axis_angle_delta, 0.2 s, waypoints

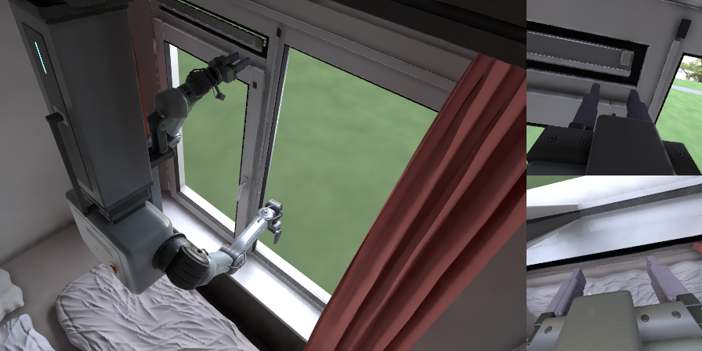R 626 -159 385, 0 0 -100, 0 -100 0, 94. L 604 85 1237, 99 0 13, 0 -100 0, 42. Camera -315 -695 1802, 61 40 -68, 63 -77 11

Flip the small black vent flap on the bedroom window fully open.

right position: 0.0 0.0 0.0
left position: 0.0 -0.8 3.2; rotation: -0.02 -1.00 0.00 3.5
